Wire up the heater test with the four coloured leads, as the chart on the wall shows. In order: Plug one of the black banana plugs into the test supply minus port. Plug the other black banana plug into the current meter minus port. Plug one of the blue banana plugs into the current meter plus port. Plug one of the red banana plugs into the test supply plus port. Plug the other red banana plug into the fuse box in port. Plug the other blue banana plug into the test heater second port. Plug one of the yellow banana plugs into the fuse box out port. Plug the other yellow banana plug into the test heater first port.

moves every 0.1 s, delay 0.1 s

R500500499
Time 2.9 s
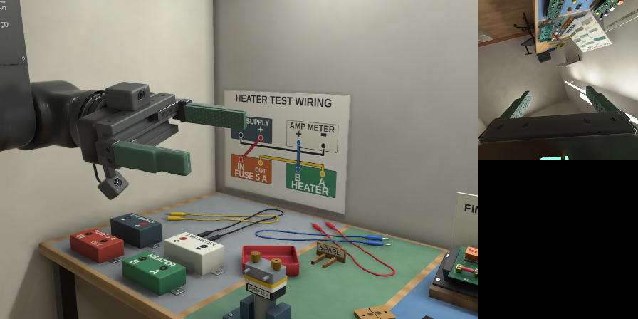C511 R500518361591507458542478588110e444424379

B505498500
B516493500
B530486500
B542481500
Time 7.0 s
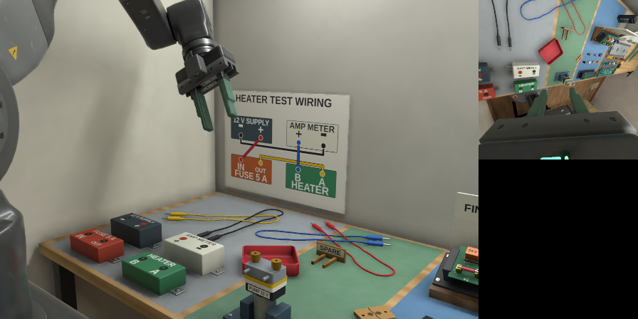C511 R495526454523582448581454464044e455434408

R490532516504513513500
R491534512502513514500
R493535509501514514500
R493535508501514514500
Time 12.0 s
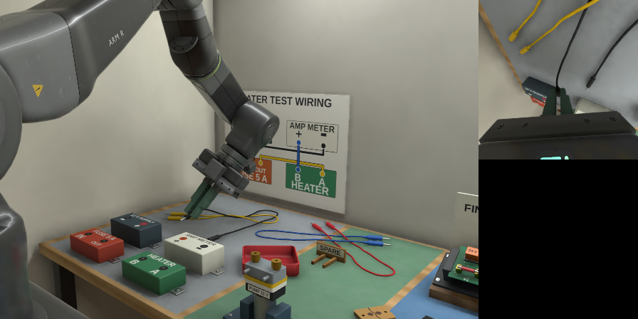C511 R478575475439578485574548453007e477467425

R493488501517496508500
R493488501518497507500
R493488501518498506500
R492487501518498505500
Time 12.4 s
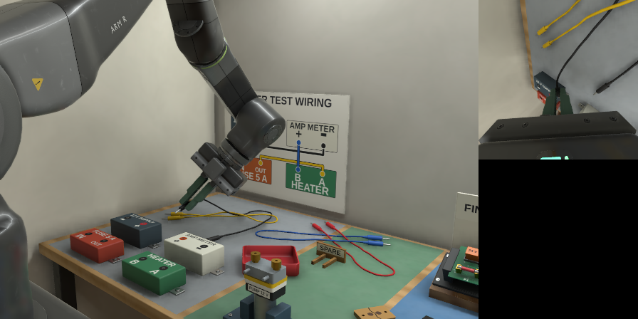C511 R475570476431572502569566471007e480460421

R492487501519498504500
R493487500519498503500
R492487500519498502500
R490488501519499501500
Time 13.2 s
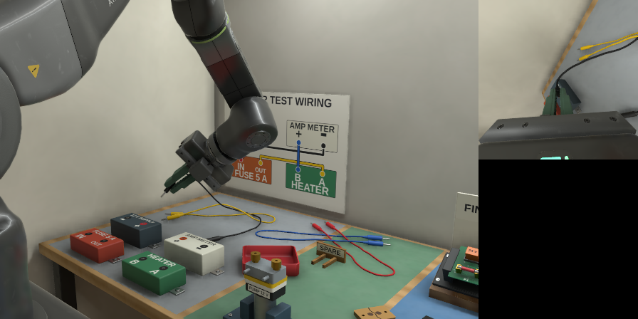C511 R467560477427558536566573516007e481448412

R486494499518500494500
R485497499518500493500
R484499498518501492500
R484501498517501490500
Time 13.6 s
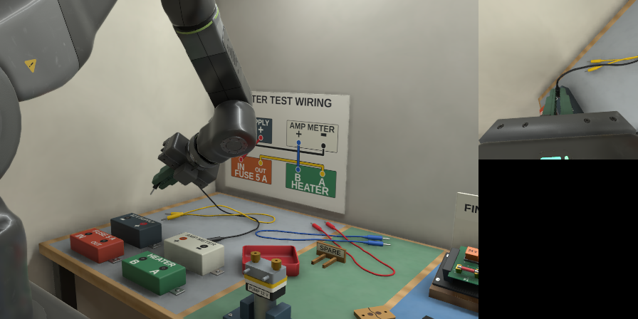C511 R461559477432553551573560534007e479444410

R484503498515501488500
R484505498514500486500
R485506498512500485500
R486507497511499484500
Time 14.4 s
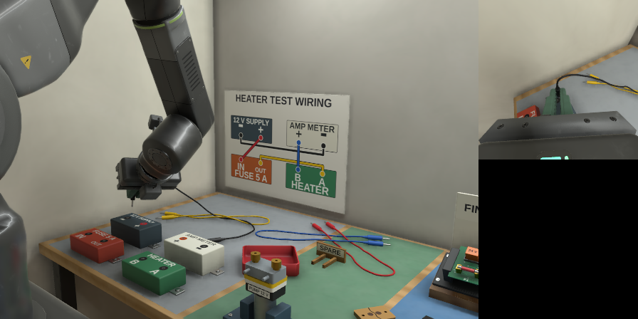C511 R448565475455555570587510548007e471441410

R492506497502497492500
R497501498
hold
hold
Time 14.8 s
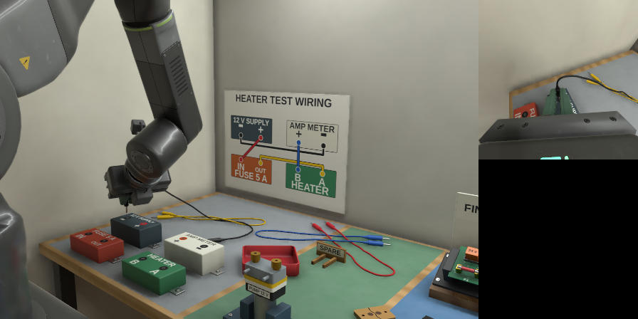C511 R445567475458558570586500551007e468441412

R500503500
R501506500500500499500
R501507500
R500506499
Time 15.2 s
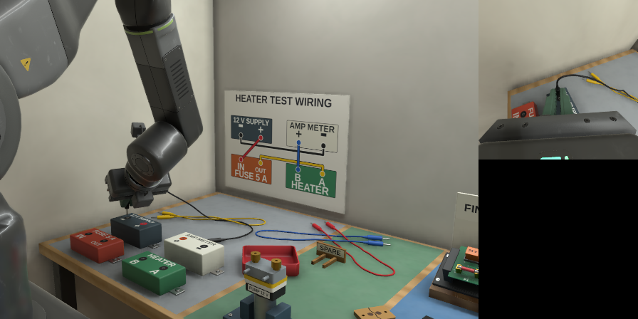C511 R446569475459558570586500551007e469442413

R500507499
R500509499499500500500
R500512498498500499500
R500513498
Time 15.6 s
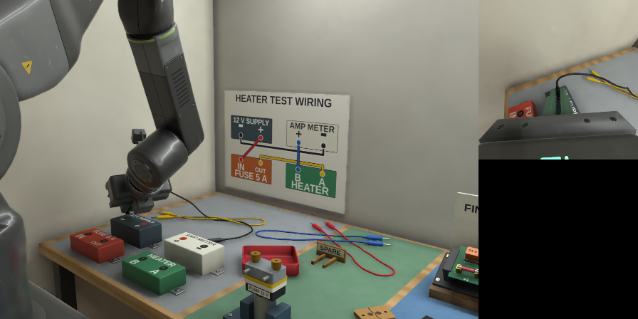C511 R445572475459558570586500551007e469445415

R500513498497500498500
R500515499
R500513498
hold
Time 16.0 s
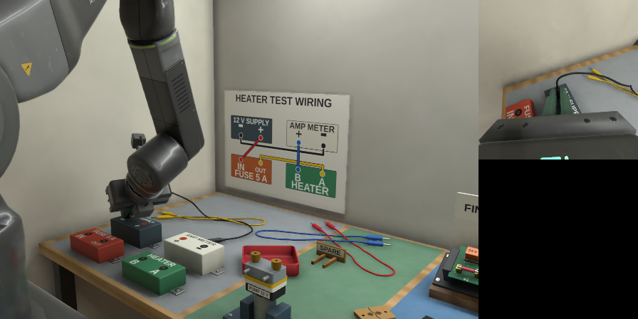C511 R445574475459558570586499551007e470447416

hold
R500506499497501499500
R500500499498501500517
R500499499499500500500
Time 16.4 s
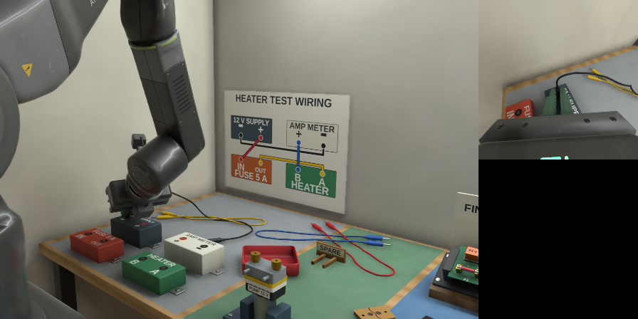C511 R446574475459557571586500551007e470448416

hold
hold
hold
hold
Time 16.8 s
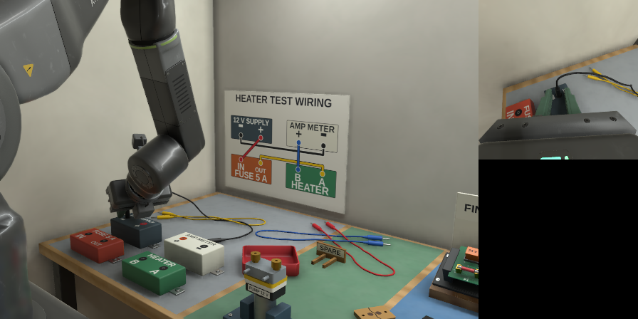C511 R446574475459558570586500551024e470447416

R501498498
R506491490499503502500
R511484482497505505500
R515483482496506510500
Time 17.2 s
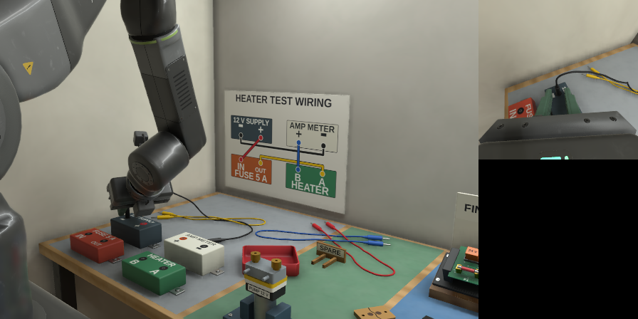C511 R447572473460558571588502548024e471446414

R516487487495507514514
R515491492494507517500
R513493496494506517500
R511495499494505517500
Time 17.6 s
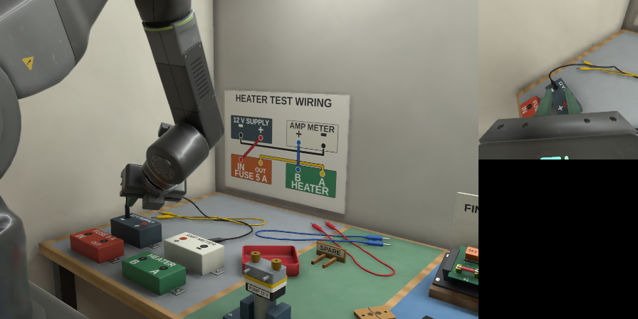C511 R454566468454555570589525538028e476442409

R511497500493504516500
R511497500492503516500
R510497499491503516500
R510498500490503516500
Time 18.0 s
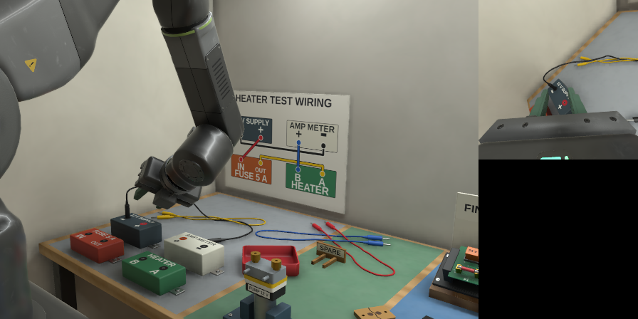C511 R459565468445550567582550529038e481443408

R510498500490502515500
R510498500489502515500
R510498499488502514500
R511499499487501514500
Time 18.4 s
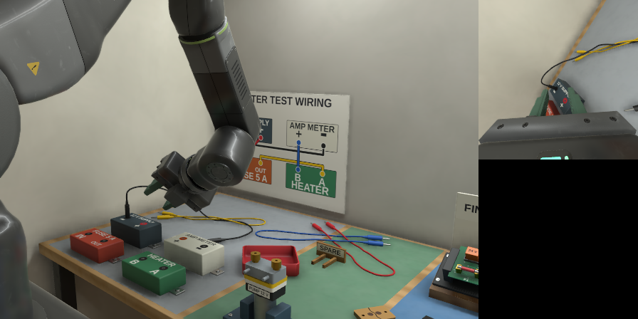C511 R463565469437547561569571516038e485446409

R510499499486500513500
R510499499486500512500
R510499499485501511500
R511500499484501510500
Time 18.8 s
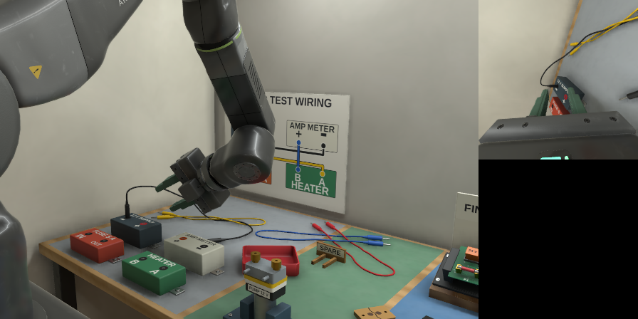C511 R468564468428547551554584500038e488449409

R510500499484500509500
R510501499483500508500
R510501499483500506500
R510502499482500505500
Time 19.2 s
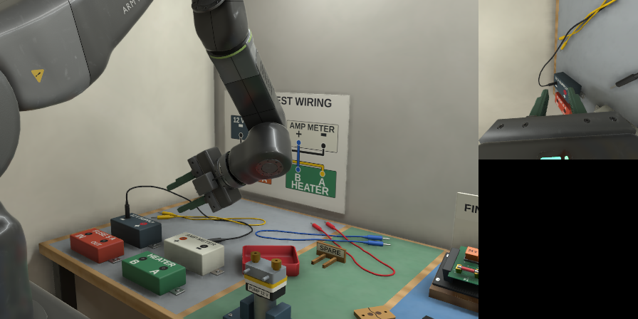C511 R472565468422549540543587477038e490452411

R510502498482501505500
R509503498482501504500
R509503498482501503500
R509504498482501502500
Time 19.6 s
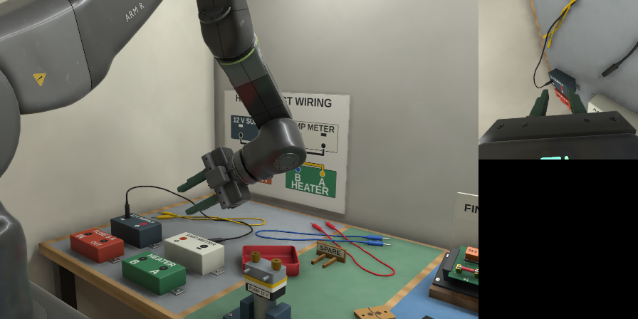C511 R477566468419553527537581454038e491456412

R509504498481501501500
R509505498481501500500
R509505498482502499500
R508505498482502498500
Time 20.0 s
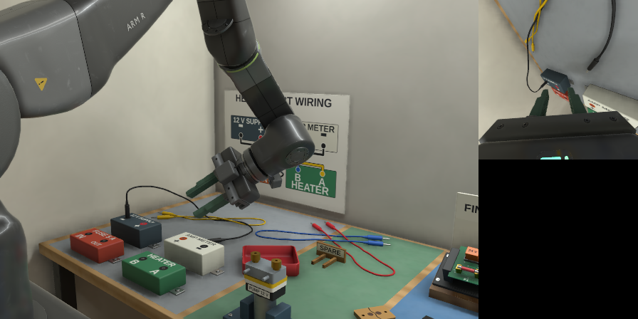C511 R481568467419557512536565433038e491460415

R508505498482502498500
R508505498482503497500
R508506498482503496500
R507505498482503496500
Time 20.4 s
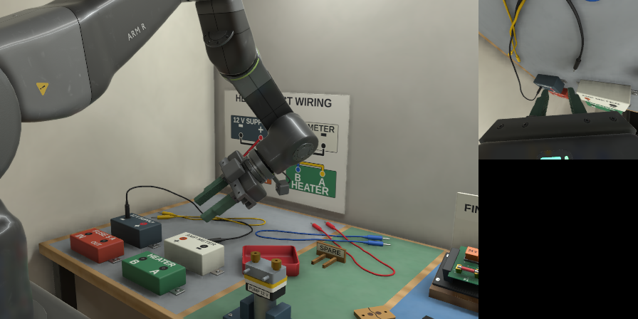C511 R485571467422562499535543416038e491464418

R508505498482503495500
R508506498483504494500
R507506498484504494500
R508507498485504494500
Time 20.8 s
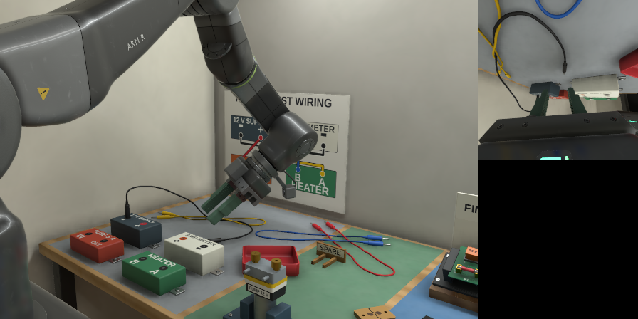C511 R488574466426566486532516407038e490469421

R509507498487503495500
R507504499493502497500
hold
hold
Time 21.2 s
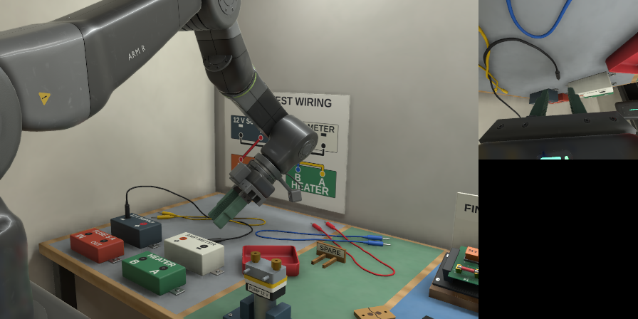C511 R491576466430568479529500404038e489474423

hold
R499507499500500499487
R499515498500499499500
R500519498
R500517498500499500500
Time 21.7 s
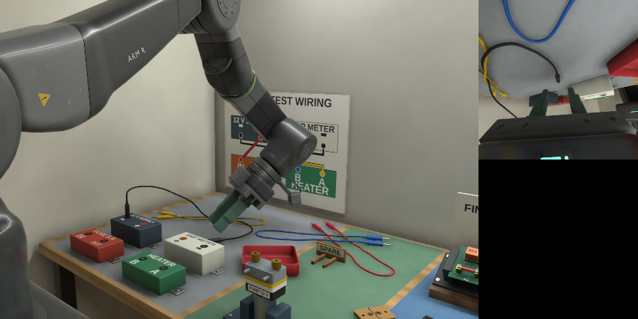C511 R491579466430568479529500404038e489476424

R500513498
R500508499
R500504499
hold
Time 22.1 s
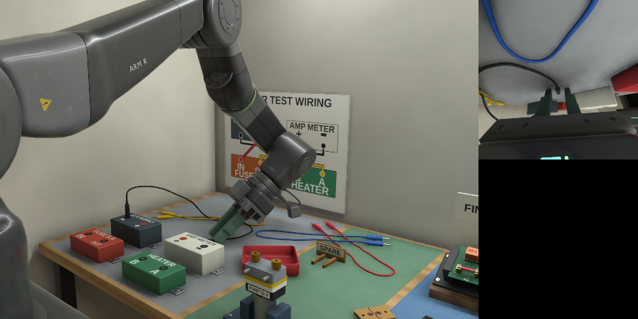C511 R491585466430568478530500405025e490481425

hold
R500501499500499500475
hold
hold
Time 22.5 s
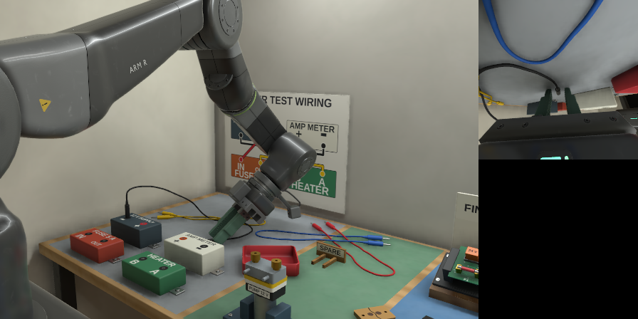C511 R491585466430568477531500405025e490481425

hold
hold
hold
hold
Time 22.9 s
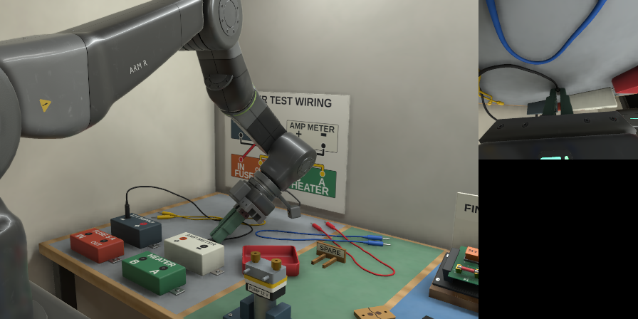C511 R491585466430568477531500405007e490481425

hold
R499492495505500501500
R498484493510499503500
R498481494514498504500
R498486496517497505500
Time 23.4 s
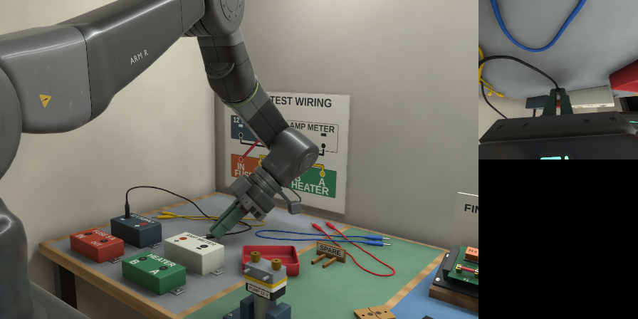C511 R491581464429568483532510406007e491476423

R498488498518497505500
R498488498518497503500
R498488498519497502500
R499489498519498502500
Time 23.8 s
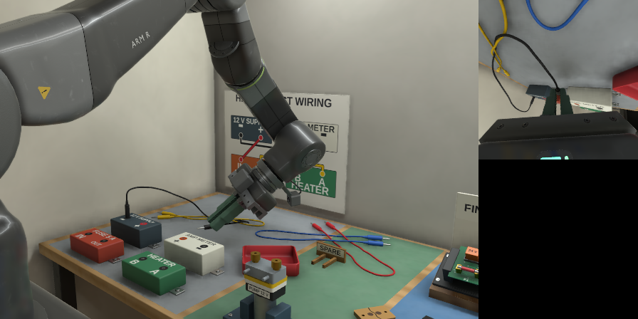C511 R490576463425566498535537414007e493468418

R500489498519498501500
R499489497519498499500
R498488497518498498500
R499488497518498498500
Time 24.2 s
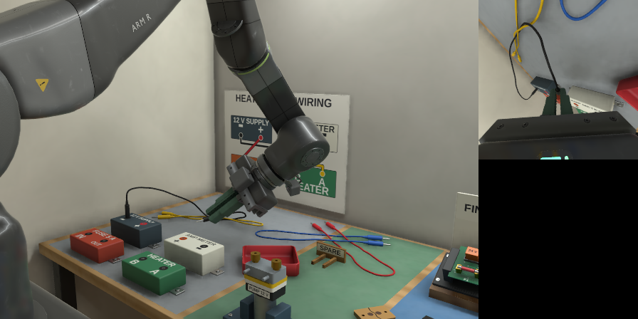C511 R489572463425564514537560429007e495461413

R500489497519499497500
R499489496519499496500
R499488496518499494500
R500488496517499493500
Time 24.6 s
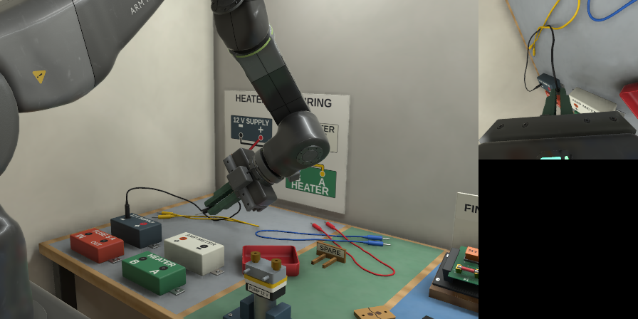C511 R489567462427562531542575448007e495453408

R500489495517499493500
R499489494517499492500
R499490494516499490500
R500490493516499489500
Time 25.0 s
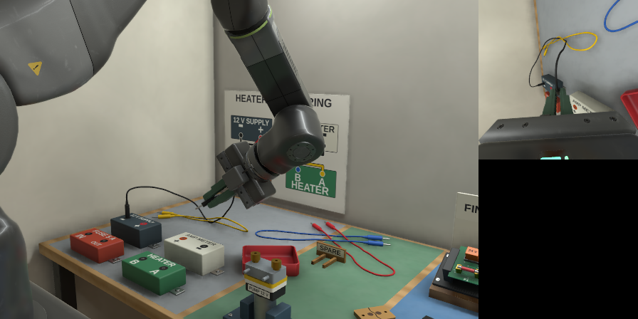C511 R489563460434560545551580469007e495446402

R500491492515499488500
R499492490514499487500
R499494489513499486500
R499496488511499486500
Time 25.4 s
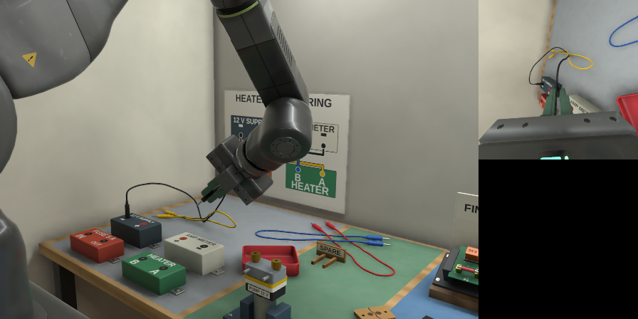C511 R489560456444560558566574487006e494439396

R499498487510499485500
R499500486509498483500
R499502485508497483500
R499503486507497483500
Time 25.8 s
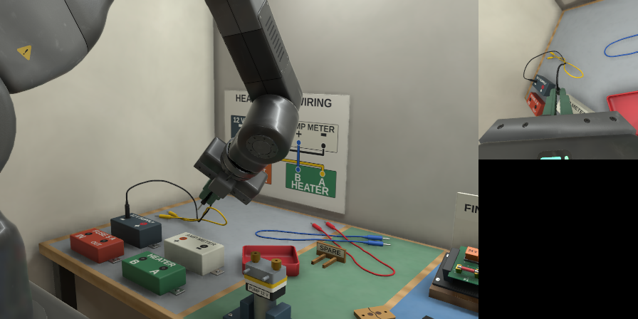C511 R489559451458563566582557498006e492434391

R499504486505497482500
R499504486504496481500
R499505486503495482500
R500506486501495482500
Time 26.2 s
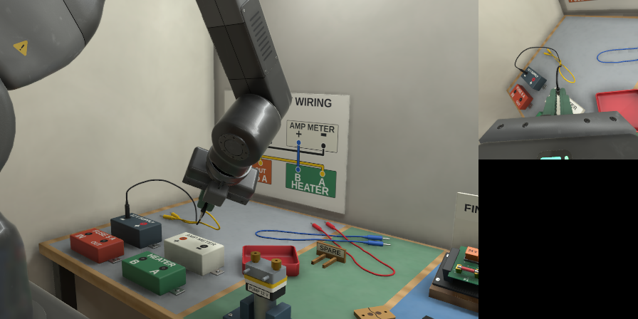C511 R489561445471567569594533506006e491430388

R500506487500495482500
R499506487499494482500
R498508486498494485500
R498508486497495488500
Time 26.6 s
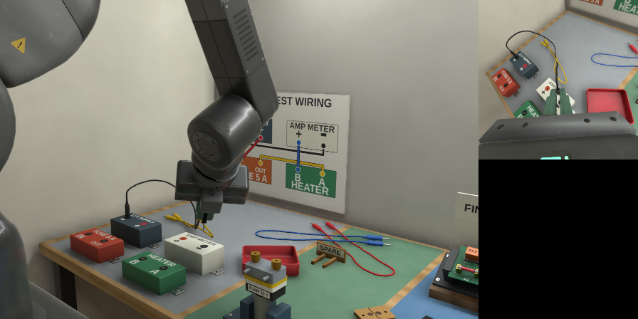C511 R489564439484573567599508514006e489429387

R499505490498497493500
hold
hold
hold
hold
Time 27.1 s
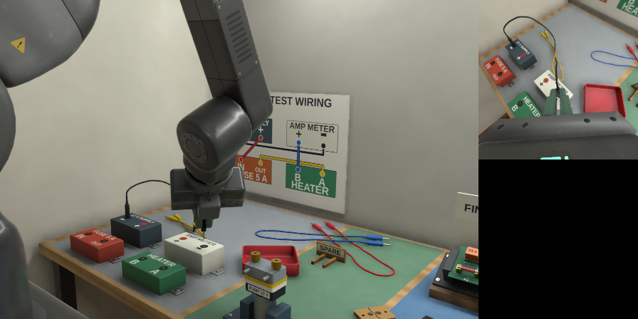C511 R489566436488576564598500518006e489428387

hold
R498500500
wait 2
R500499499
hold
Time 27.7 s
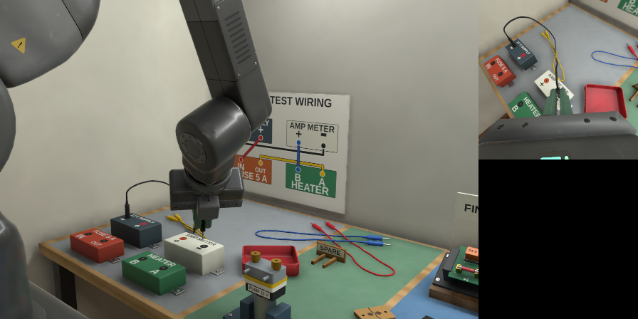C511 R488567437488576564598500518006e489429387

hold
R500504500501500500500
R501508500
R501508500501500500500
R500507499
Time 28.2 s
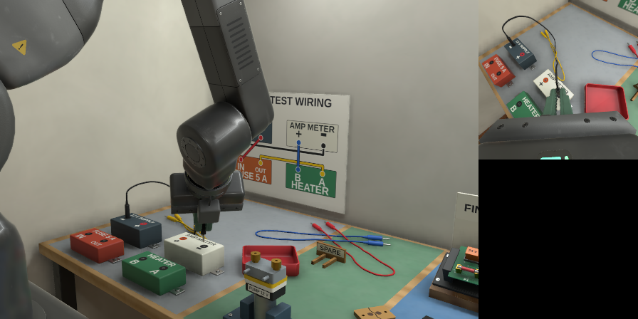C511 R489568437488575565598500518006e491430388

R499507499
R499508499
R499510500499500500500
R499511500498500500500
